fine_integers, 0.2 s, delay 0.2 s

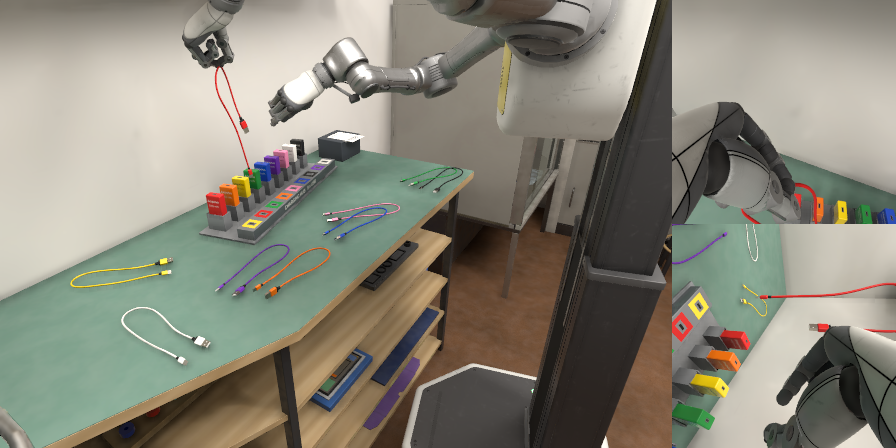R 666 -128 1078, 73 -22 -64, 28 96 0, 10, tips 15 32 134, 17 69 135, 7 47 81, -11 44 71. L 695 53 1242, 8 -52 -85, -90 -40 16, 0, tips 19 -48 123, 19 -58 125, 7 -48 68, -11 -47 60. Base. Camera 127 865 1373, 33 -82 -48, -94 -35 -4
66599,-12783,107826,3210,22518,-1521,1043,1544,3155,13408,1663,6921,13547,680,4717,8057,-1093,4371,7122,69491,5296,124190,22823,-14083,4943,0,1909,-4791,12347,1938,-5844,12460,728,-4823,6804,-1114,-4704,6015,0,0,0

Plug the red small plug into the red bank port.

66970,-11391,107668,3114,22539,-1475,1043,1529,3165,13407,1639,6970,13553,674,4706,8053,-1118,4379,7166,73571,5020,123713,20126,-17186,5234,0,2390,-7942,10292,2626,-2898,10208,728,-4802,6781,-1113,-4711,6017,6,-5,0
